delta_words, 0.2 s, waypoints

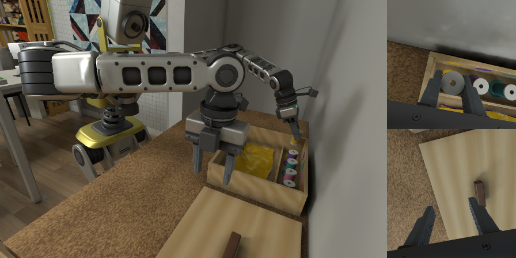R 52 274 351, 0 100 0, 89 0 -45, 55. L 397 339 674, 42 88 -20, -45 1 -89, 30. Base. Camera 1241, 2 44 90, 100 -5 0

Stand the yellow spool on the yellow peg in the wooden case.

R right 0 L right 1 down 15 near 2 close 6 B500500500
